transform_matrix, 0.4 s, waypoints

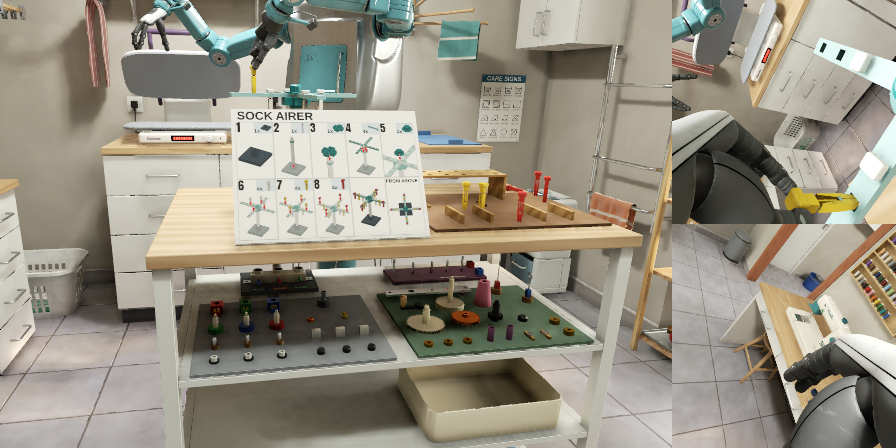R 389 -551 1311, 0 0 -100, 100 0 0, 96, tips 15 -12 123, 21 106 124, 4 106 125. L 535 98 1245, 37 -23 -90, 51 86 0, 7, tips 16 -31 124, 16 -61 125, 6 -45 62. Base. Camera 1560 1115 1208, -78 -56 -27, -59 81 2
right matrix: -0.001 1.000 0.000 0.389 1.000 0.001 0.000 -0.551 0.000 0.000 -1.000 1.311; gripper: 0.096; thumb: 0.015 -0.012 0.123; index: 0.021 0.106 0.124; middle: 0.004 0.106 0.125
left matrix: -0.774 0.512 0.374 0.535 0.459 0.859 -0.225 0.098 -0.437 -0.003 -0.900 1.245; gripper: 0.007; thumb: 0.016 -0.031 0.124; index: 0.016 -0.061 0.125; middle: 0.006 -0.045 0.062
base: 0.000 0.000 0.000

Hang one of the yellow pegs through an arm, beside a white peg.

left matrix: -0.774 0.511 0.374 0.535 0.459 0.859 -0.225 0.097 -0.437 -0.003 -0.900 1.201; gripper: 0.000; thumb: 0.017 -0.042 0.121; index: 0.017 -0.052 0.122
